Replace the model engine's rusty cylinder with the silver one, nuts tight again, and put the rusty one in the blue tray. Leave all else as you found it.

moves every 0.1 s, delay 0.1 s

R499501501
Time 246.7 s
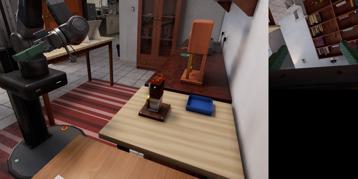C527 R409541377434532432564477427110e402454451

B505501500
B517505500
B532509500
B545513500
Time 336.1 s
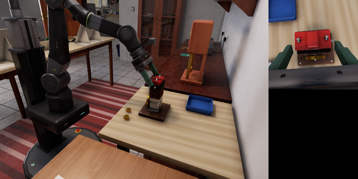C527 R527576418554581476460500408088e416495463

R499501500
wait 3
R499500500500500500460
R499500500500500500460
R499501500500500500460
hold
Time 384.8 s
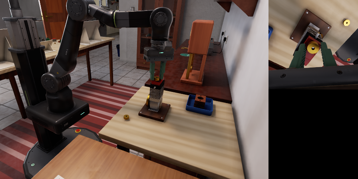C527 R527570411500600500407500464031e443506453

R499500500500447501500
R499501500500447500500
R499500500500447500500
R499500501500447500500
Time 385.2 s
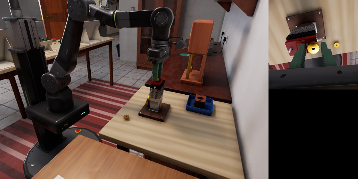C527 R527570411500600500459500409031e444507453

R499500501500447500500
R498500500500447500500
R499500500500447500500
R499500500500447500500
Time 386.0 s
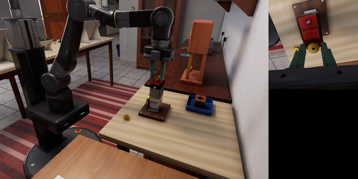C527 R527569411500600500591500459031e444507452

R499500500500447499500
R499500500500447499500
R498500500500447500500
R499501501500459500500
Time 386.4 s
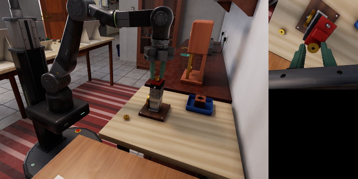C527 R527569411500600500593500536031e444507452

R499501501500479500500
hold
R499500500
R499500500500501500493
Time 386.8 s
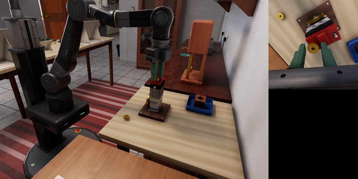C527 R527569412500600500573500568031e444507453

hold
hold
hold
hold
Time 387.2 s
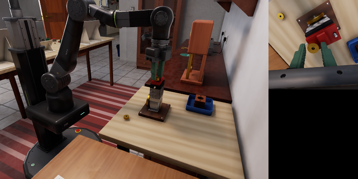C527 R527569412500600500574500567031e444507453

R499501500500500499493
hold
R499501500500500500493
R499501500500511500500
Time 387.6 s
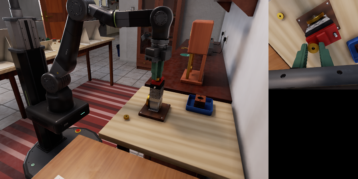C527 R527569411500600500574500567023e443506453

R499501500500532500500
R499501500500548500500
R499501500500553500500
R499501500500553500500
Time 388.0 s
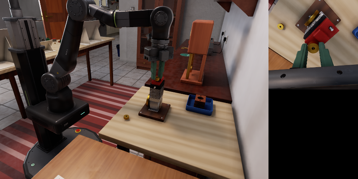C527 R527569412500600500594500533023e444506453

R499501500500553500500
R499501500500553500500
R498501500500553500500
R498501500500553500500
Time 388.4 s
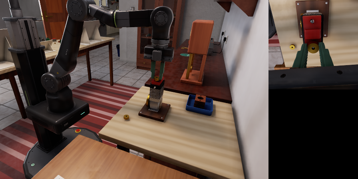C527 R527569412500600500590500456023e444507453

R498501500500553500500
R498501500500553500500
R498501500500553500500
R498501500500553500500
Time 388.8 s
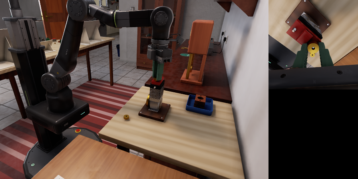C527 R527569411500600500533500406023e444507453

R498501501500553500500
R498501501500553500500
R498501501500553500500
R498501501500553500500
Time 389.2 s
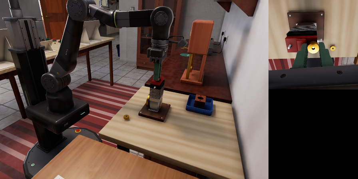C527 R527569411500600500457500410023e444506453

R498501501500553500500
R498501501501553500500
R498501501501553500500
R498501501500553500500
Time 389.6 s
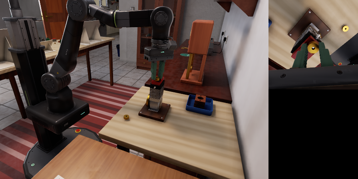C527 R527569411500600500406500467023e444507453

R498501501500553500500
R499501501500553499500
R499501501500553499500
R499501501500553500500
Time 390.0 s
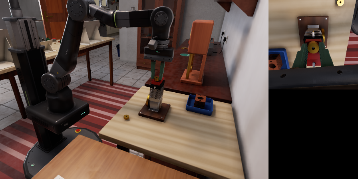C527 R527569411500600499410500543023e444507453

R499501501500554500500
R499501501500554499500
R499501501500553499500
R499501501500541499500
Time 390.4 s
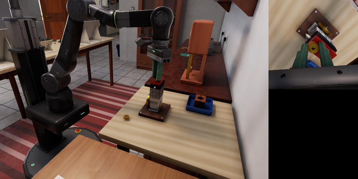C527 R526569411500600500467500595023e444507453

R499501501500520500500
hold
hold
R499501501500500500514
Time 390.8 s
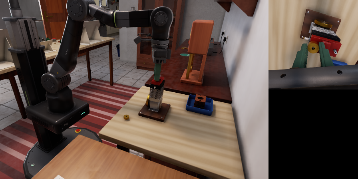C527 R526569411500600500504500600023e444507453

R499501501500500500508
hold
hold
R499500500
hold
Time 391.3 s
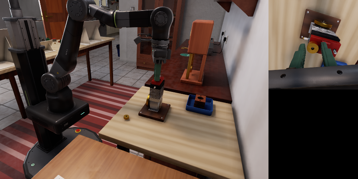C527 R527569412500600500504500600031e444507453

R499500500500497500500
R499501500500478500500
R499501500500458500500
R499500500500449500500
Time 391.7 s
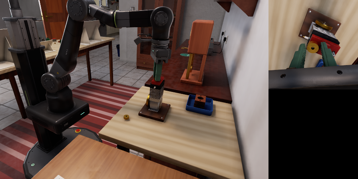C527 R527569412500600500482500598031e444507453

R499500500500448500500
R499500500500447500500
R499501500500447500500
R499501500500447500500
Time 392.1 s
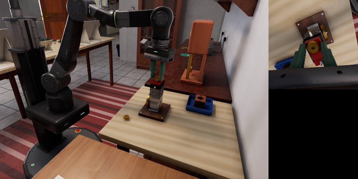C527 R527569411500600499418500558031e444507453

R499500500500447500500
R498500500500447500500
R498500500500447500500
R499501501500447500500
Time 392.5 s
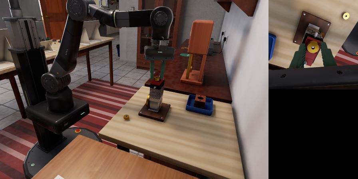C527 R526569411500600500401500483031e443506453

R499501501500447500500
R499501500500447501500
R499500500500447500500
R499500500500447500500
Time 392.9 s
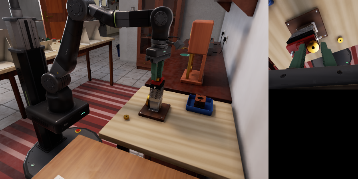C527 R527569411500600500442500419031e444506453

R499500500500447500500
R499501500500447500500
R499501500500447500500
R499500500499447500500
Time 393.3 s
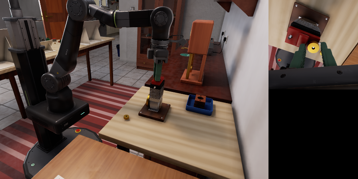C527 R527569411500600500517500401031e444507452

R499500500499447500500
R499501501500447500500
R499501500500447500500
R499500500500447500500
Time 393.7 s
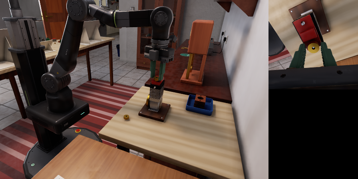C527 R527569412500600500581500442031e444506453

R499500500500447500500
R499501500500447500500
R499501500500447500500
R498500500500447500500
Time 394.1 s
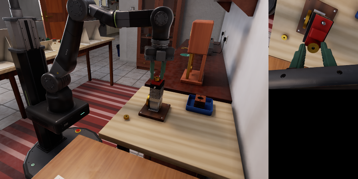C527 R527569411500600500599500517031e444507452

R498500501500450500500
R499500501500469500500
R499501500500489500500
R499501500
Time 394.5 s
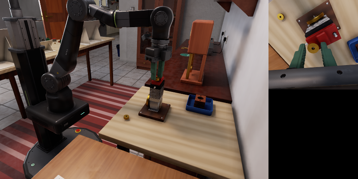C527 R527569412500600500574500567031e444507453

R499500500500500499493
hold
R499500500500500500500
R499501500
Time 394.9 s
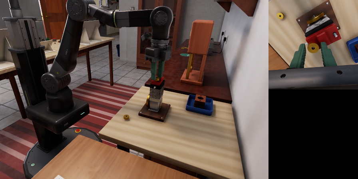C527 R527569412500600500574500568029e443506453

R499501500500500500493
hold
R499501500500504500493
R499501500500522500500
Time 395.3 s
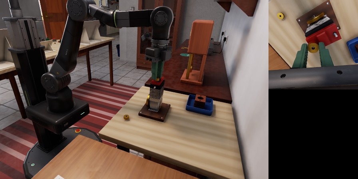C527 R527569411500600500574500567023e444507453

R499501500500541500500
R499501500500551500500
R499501500500553500500
R499501500500553500500
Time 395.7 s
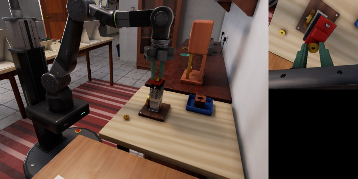C527 R527569411500600500599500514023e444507452

R499501500500553500500
R498501500500553500500
R498501500500553500500
R498501500500553500500
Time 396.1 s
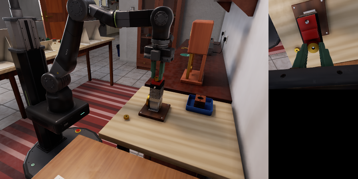C527 R527569411500600500580500440023e444507452

R498501500500553500500
R498501500500553500500
R498501501500553500500
R498501501500553500500
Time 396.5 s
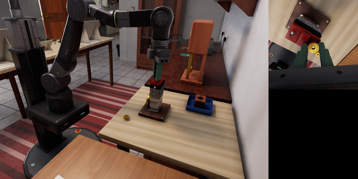C527 R527569411500600500514500401023e444507452

R498501501500553500500
R498501501500553500500
R498501501500553500500
R498501501500553500500
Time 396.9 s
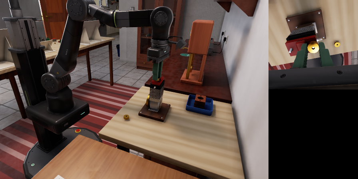C527 R527569411500600500440500420023e444506453

R498501501500553500500
R498501501501553500500
R498501501501553500500
R498501501500553500500
